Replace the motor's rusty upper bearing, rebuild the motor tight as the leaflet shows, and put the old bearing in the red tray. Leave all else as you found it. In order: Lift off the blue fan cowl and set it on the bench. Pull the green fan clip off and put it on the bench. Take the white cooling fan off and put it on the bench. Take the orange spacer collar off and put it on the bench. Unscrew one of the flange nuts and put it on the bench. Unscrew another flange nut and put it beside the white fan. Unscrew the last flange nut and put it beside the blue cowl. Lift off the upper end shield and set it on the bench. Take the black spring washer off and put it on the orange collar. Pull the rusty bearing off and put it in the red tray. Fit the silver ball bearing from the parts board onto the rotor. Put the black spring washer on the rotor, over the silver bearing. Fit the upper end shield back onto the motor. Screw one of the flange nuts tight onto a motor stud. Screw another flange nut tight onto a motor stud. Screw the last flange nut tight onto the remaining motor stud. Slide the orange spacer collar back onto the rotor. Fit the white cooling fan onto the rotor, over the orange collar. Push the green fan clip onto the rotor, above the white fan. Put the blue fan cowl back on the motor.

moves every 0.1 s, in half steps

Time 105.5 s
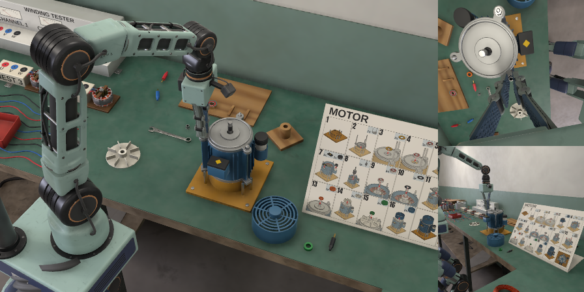C546 R482785540500600500471500404010e423681484

hold
hold
hold
R500500500500494500500
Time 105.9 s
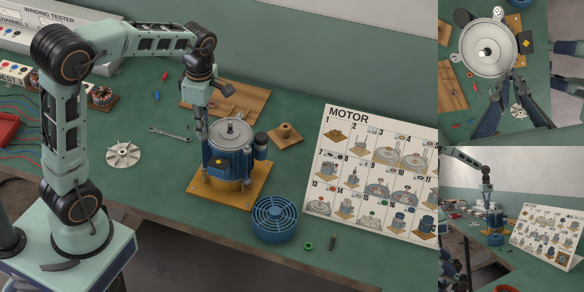C546 R482785540500600501471501404009e423681484

R498500499500466500500
R498500499500432500500
R498500499500406500500e506500494
R498500499500388500500
